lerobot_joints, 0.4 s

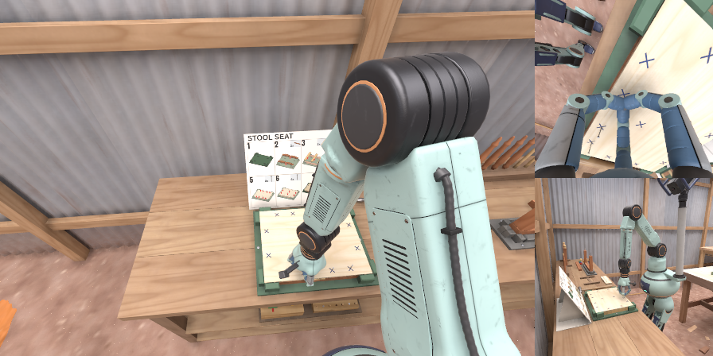R joints -12 33 139 -25 3 37, 304 65 839, 1 0 -100, 100 0 1, 0, tips 0 -5 132, 6 3 132, -7 3 132. Torso joints 313. Base. Head -5 48. Camera 47 203 1563, 67 -6 -74, -9 -100 0
{"j1.pos": -11.8, "j2.pos": 33.1, "j3.pos": 138.6, "j4.pos": -25.1, "j5.pos": 3.1, "j6.pos": 36.9, "grip.pos": 0, "thumb_x.pos": 0.0, "thumb_y.pos": -5.1, "thumb_z.pos": 131.8, "index_x.pos": 6.1, "index_y.pos": 3.0, "index_z.pos": 132.1, "middle_x.pos": -6.6, "middle_y.pos": 2.6, "middle_z.pos": 132.2, "t1.pos": 312.6, "forward.pos": 0.0, "left.pos": 0.0, "turn_left.pos": 0.0, "pan.pos": -4.9, "tilt.pos": 48.0}

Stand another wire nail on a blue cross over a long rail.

{"j1.pos": -11.9, "j2.pos": 35.7, "j3.pos": 137.4, "j4.pos": -29.2, "j5.pos": 2.3, "j6.pos": 41.0, "grip.pos": 5, "thumb_x.pos": 0.0, "thumb_y.pos": 7.9, "thumb_z.pos": 120.6, "index_x.pos": -12.9, "index_y.pos": -7.0, "index_z.pos": 113.9, "middle_x.pos": 12.4, "middle_y.pos": -7.3, "middle_z.pos": 114.0, "t1.pos": 312.5, "forward.pos": 0.1, "left.pos": 0.2, "turn_left.pos": 0.0, "pan.pos": -4.9, "tilt.pos": 48.0}
